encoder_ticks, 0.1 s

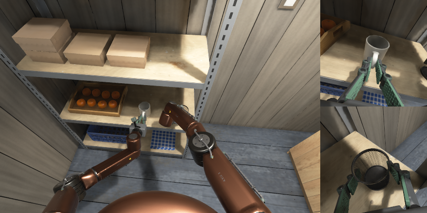R joints 78 0 -96 17 -137 53 -86, 826 -77 56, 65 -38 -66, -51 -86 0, 79. L joints 30 29 -50 78 -31 -42 85, 752 189 73, 89 0 -46, 0 -100 0, 14. Torso joints 308. Camera 147 8 1034, 59 6 -80, 10 -99 0
2940,2049,961,2236,490,2646,1071,79,2385,2382,1474,2937,1700,1575,3020,14,308

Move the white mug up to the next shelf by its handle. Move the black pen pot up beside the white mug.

2947,2065,954,2273,492,2663,1086,69,2385,2387,1474,2950,1709,1567,3013,0,308
